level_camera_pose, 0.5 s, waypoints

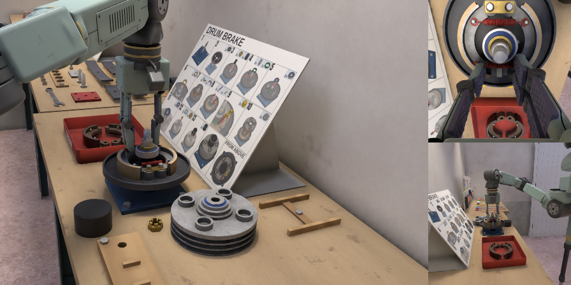R -114 309 741, 0 100 0, -90 0 -44, 38. Base. Camera 410, 3 39 92, 100 -7 0
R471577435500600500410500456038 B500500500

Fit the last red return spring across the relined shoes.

R471578435501600500410501456035
